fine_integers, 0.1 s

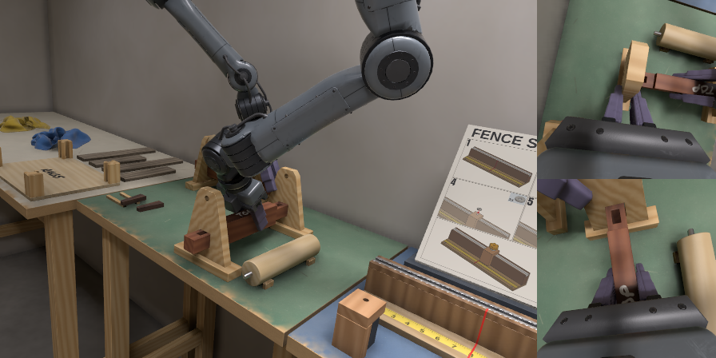R 305 -92 58, 52 -14 -84, -26 -97 0, 34. L 429 -85 107, -12 -46 -88, -97 26 0, 18. Base. Camera -481 -428 418, 89 35 -29, 39 -91 10
30519,-9173,5785,29177,-3856,8598,3407,42939,-8489,10706,16555,-21567,4144,1756,0,0,0

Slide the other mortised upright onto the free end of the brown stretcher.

30523,-9177,5691,29196,-3839,8521,5007,42937,-8508,10734,16549,-21577,4181,45,2,1,0
